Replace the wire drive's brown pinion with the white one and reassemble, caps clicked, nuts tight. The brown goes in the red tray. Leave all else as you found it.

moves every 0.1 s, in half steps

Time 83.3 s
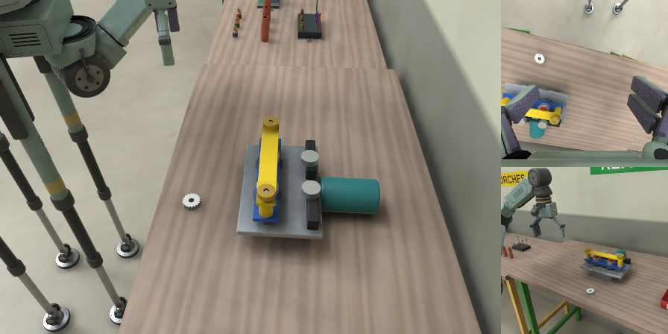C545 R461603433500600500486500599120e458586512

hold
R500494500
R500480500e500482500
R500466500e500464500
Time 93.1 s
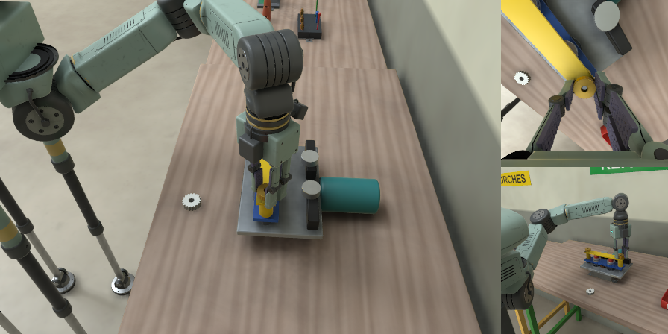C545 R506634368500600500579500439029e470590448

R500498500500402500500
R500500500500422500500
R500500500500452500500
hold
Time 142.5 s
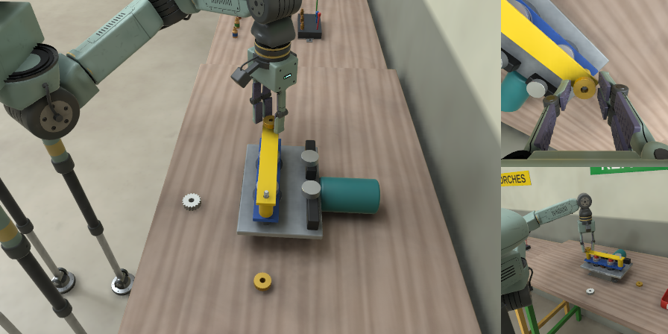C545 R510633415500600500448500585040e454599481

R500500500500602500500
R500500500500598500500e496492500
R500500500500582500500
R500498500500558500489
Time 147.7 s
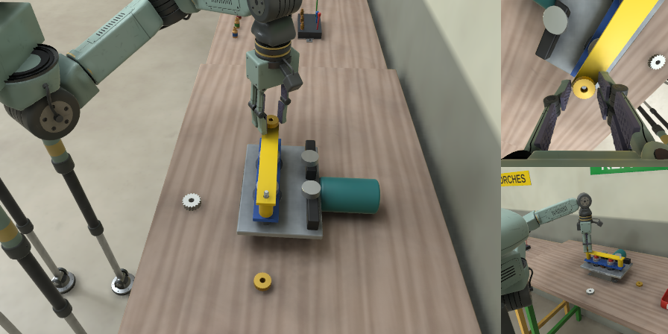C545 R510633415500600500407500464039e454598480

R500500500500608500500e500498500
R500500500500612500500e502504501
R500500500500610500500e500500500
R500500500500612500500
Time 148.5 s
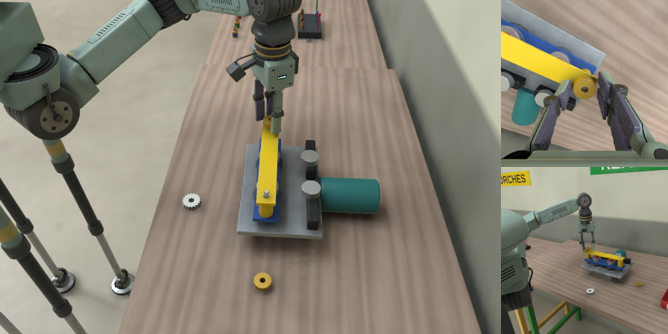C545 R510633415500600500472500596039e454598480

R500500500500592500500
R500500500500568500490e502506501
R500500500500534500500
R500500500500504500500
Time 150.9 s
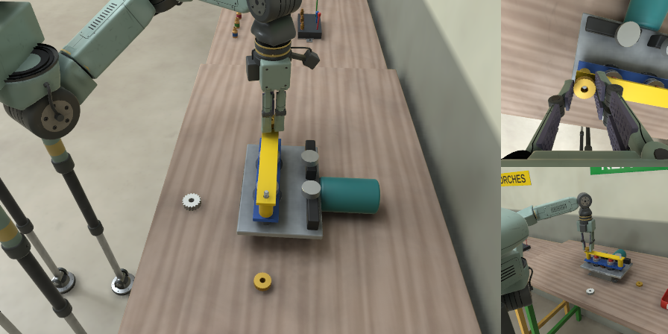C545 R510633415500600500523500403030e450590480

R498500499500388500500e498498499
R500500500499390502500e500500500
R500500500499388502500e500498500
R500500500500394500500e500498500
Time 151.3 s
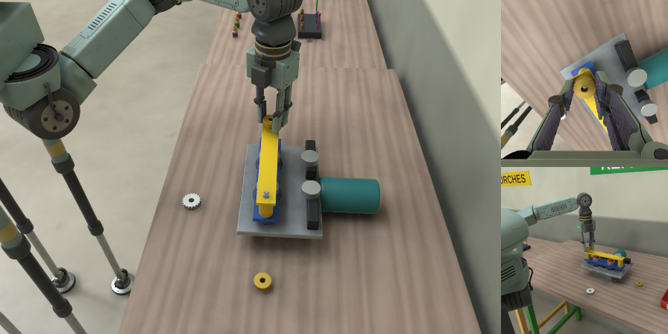C545 R510633415500600500587500451030e450590480

R500500500500414500500e502504501
R500500500500438500500
R500494500500468500500
R500490500
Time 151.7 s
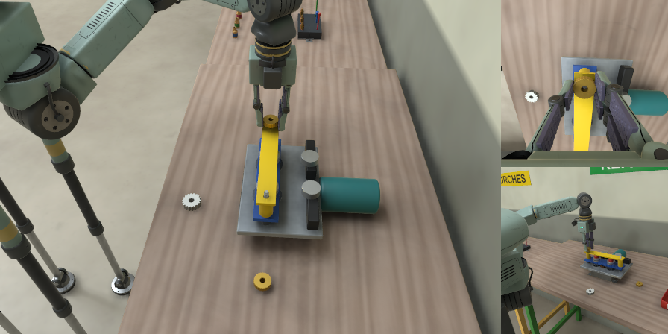C545 R510632415500600500600500497030e449589479

R500492500
R500496500500500500500
hold
hold
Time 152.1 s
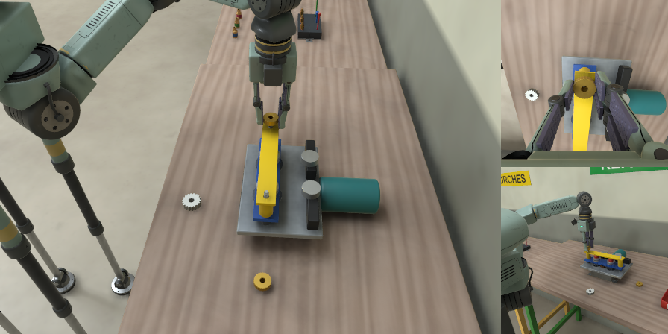C545 R510631415500600500600500498030e449588479

R500490500500524500500
R500482500500550500500
R500478504500576500500e514524502
R502478516500598500500e515532506
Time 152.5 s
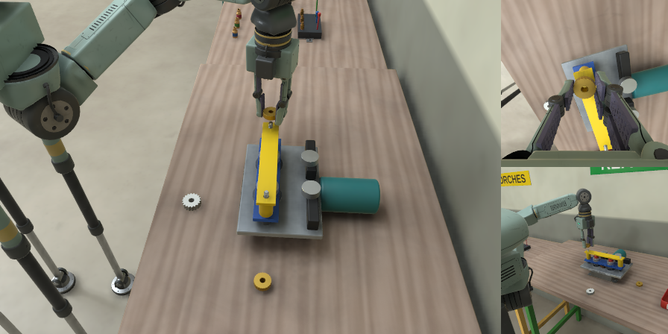C545 R510627416500600500589500455030e451591479

R503486534500608500500e507538516
R505498552500608500500e490524524
R505514567500608500500e475520533
R505530576500606500500e472532541
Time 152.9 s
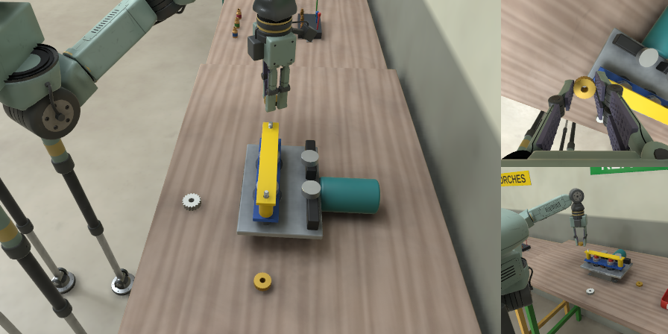C545 R511629428500600499528499404030e449597484

R505548576501606498500e466526540
R505560571503608499500e459512537
R506572565503612499500e460510533
R504582554500612500500e469530533
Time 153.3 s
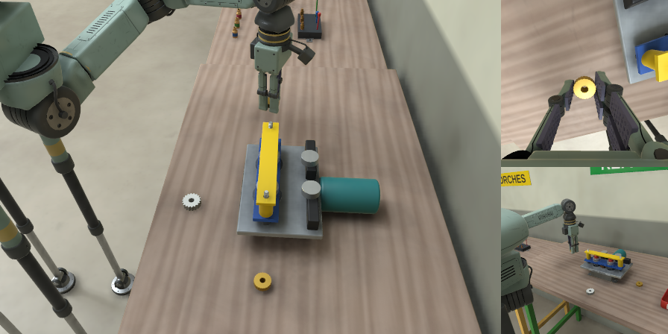C545 R512643443500600500449500414030e441602493

R503584540500610500500e482548527
R502578527500608500500e486532518
R501570518500608500500e490528513
R501558509500602500500
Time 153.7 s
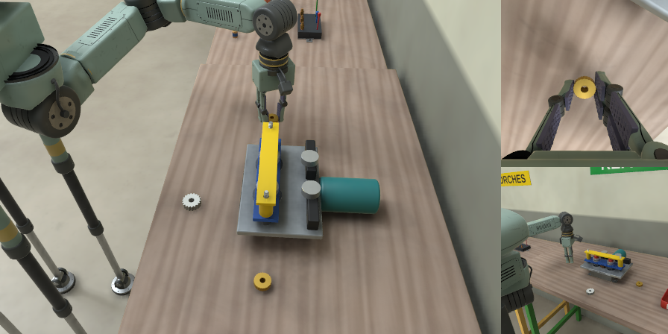C545 R513660448500600500403500478030e438610497

R500546504500576500500
R501534503500546500500
R500522500500520500500
R500514500
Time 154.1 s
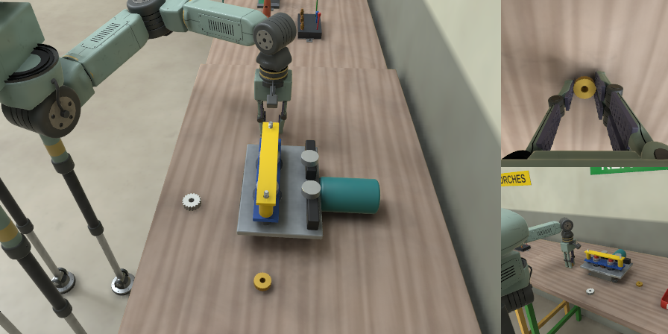C545 R513666449500600500400500508030e438616498

R500506500
hold
hold
R500504500500500500513
R500502500
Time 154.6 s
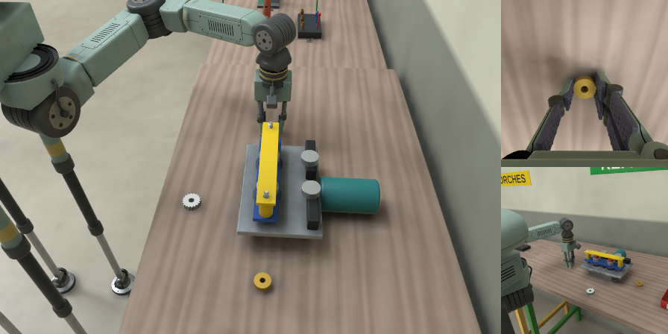C545 R513667449500600500400500508031e438616499

R500492500
R500480500
R501462498
R500444496500500500505
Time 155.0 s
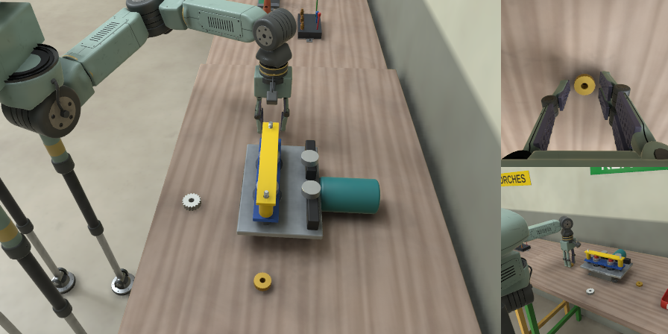C545 R513662449500600500400500508043e438614498

R497424486
R498414473
R497410455
R495416439
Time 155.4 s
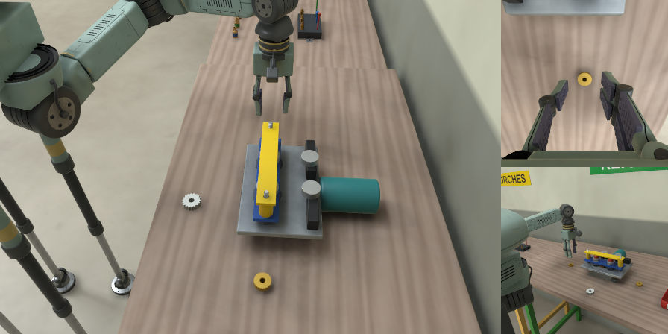C545 R512645443500600500400500508048e441604494

R493424422
R493440413
R493452402
R492464395
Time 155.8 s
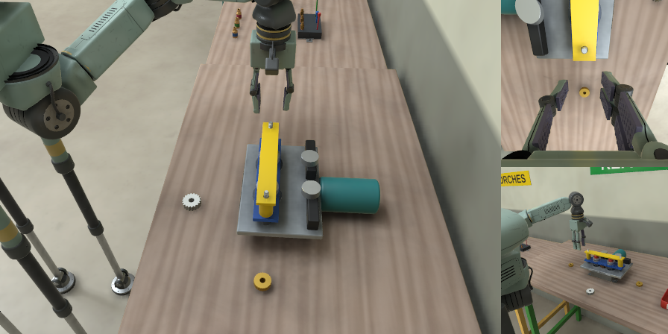C545 R511630424500600500400500508048e448595484

R490478392
R492490395
R493504402
R494518415
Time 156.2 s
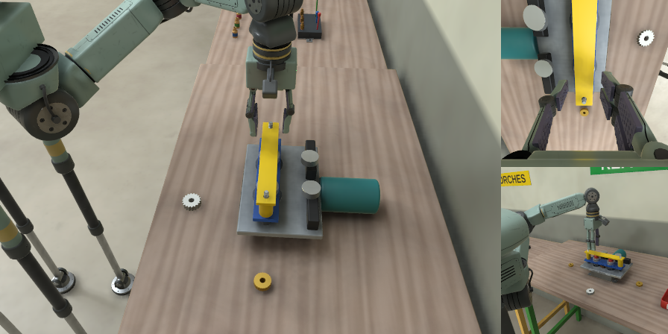C545 R509628401500600500400500508048e458591471

R494532435
R497538460
R499536480
R499528493
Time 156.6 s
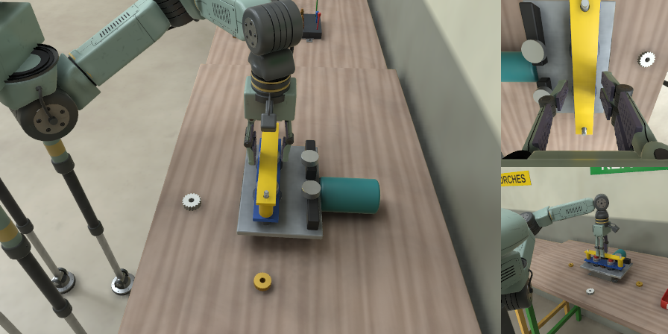C545 R508635391500600500400500508048e462593466

R500516500
R500508500500500500482
R500506500
hold
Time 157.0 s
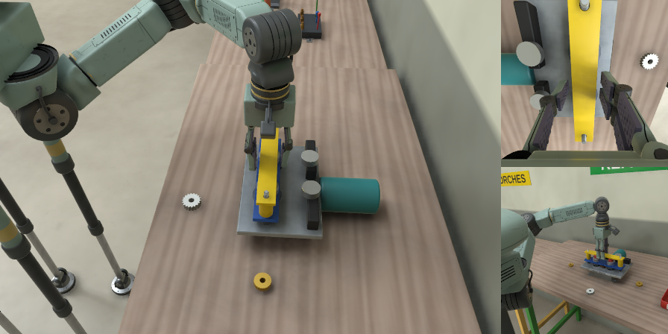C545 R508638391500600500400500508044e463594467

hold
hold
hold
hold
R500500500500500500495
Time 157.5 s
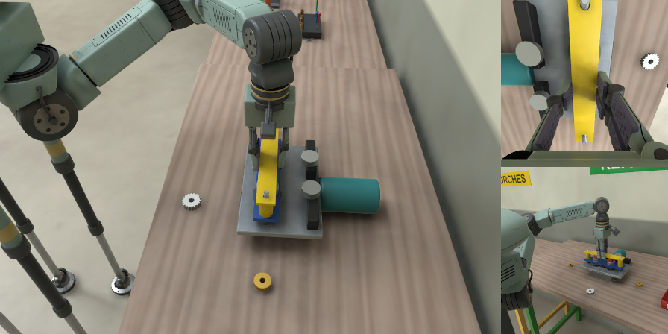C545 R508638391500600500400500508033e463594467

hold
hold
R500490500
R500478500
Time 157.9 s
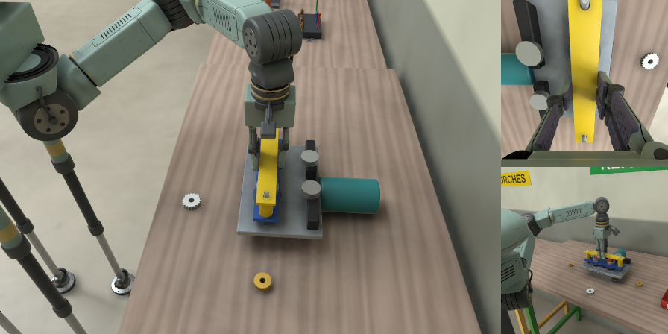C545 R508637391500600500400500508033e463593467

R500460500
R500442500
R500424500
R501414503
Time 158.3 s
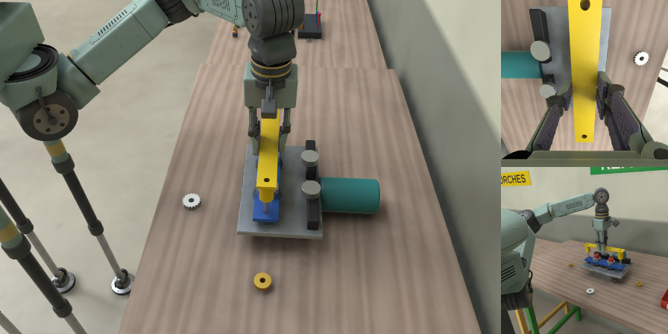C545 R508625391500600500400500508033e461588464

R506420518
R513432536
R523458559
R532482580
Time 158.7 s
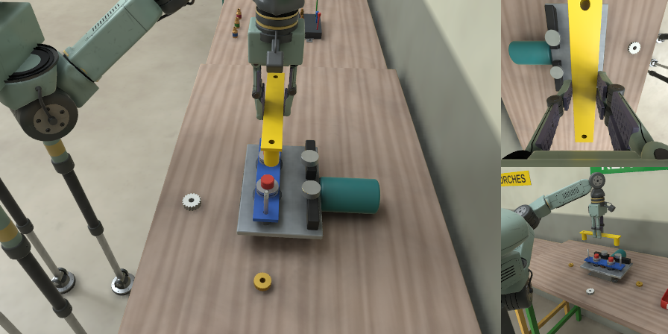C545 R511611399500600500400500508033e459583464

R536506595
R538524596
R537536593
R535544593
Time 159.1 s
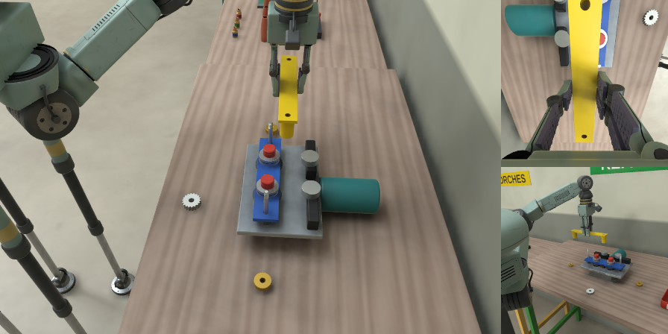C545 R519615420500600500400500508033e455589473

R533552587
R532556585
R531562582
R529566577
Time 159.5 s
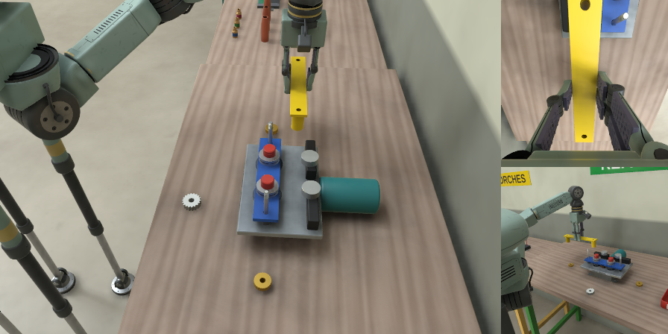C545 R526628439500600500400500508033e453597481

R529572571
R525576565
R519578553
R516574541
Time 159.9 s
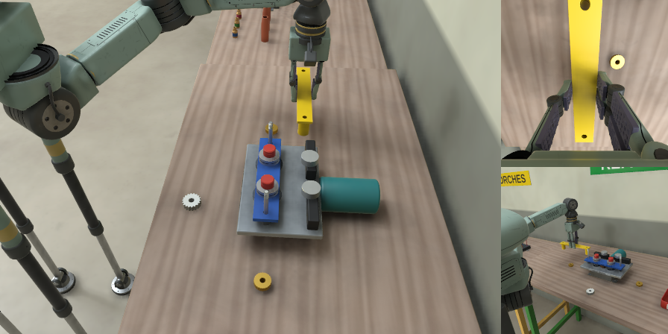C545 R532644453500600500400500508033e451606486

R511566526
R507556516
R501542507
R499528502
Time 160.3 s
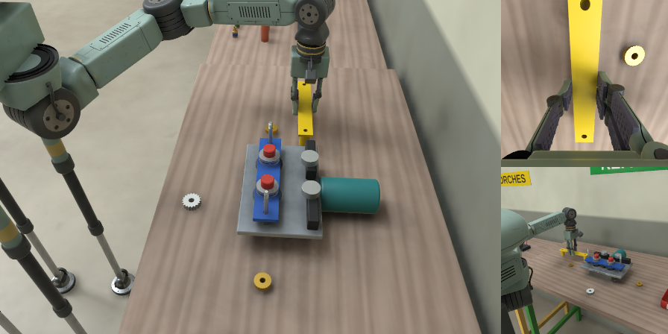C545 R534657457500600500400500508033e451612489

R500516500
R500508500
R500502500
hold
hold
